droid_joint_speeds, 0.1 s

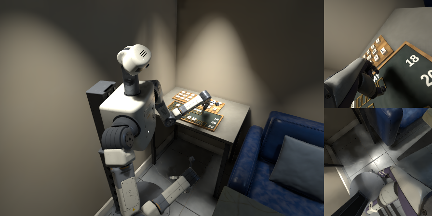R joints 15 29 -52 109 51 -84 54, 285 -30 722, -74 26 -62, 68 25 -69, 96, tips 15 -12 123, 21 106 124, 4 106 125, -13 107 122, -28 104 102. L joints 10 21 33 98 -18 -92 26, 399 623 828, -21 9 -97, -35 -94 -2, 27, tips 15 -18 125, 15 -76 125, 6 -43 74, -10 -41 66, -22 -40 58. Torso joints 692. Base. Camera 371 -682 1672, -21 81 -54, 97 24 -2

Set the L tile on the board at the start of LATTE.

[0.00, 0.00, 0.00, 0.00, 0.00, 0.00, 0.00, 0.00, 0.000, 0.000, 0.000, 0.000, 0.000, 0.000, 0.000, 0.000, 0.000, 0.000, 0.000, 0.000, 0.000, 0.000, 0.000, 0.49, 0.32, 0.04, -0.94, 0.18, 0.53, 0.01, 0.72, 0.000, 0.000, 0.000, 0.000, 0.000, 0.000, 0.000, 0.000, 0.000, 0.000, 0.000, 0.000, 0.000, 0.000, 0.000, 0.000, 0.000, 0.000, 0.00]
